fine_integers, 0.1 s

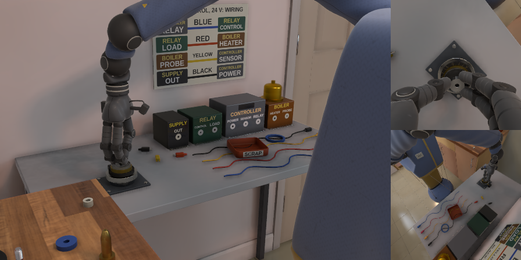R 702 293 846, 0 0 -100, -65 76 0, 13, tips 0 -19 176, 15 14 177, -15 19 178. Camera -313 679 1295, 80 -50 -33, -53 -85 0
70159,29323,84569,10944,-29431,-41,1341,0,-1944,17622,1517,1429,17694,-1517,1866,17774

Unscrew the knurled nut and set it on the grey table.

70257,29627,84664,17798,-26003,-25,35,0,-82,16812,1517,272,17225,-1517,482,17246
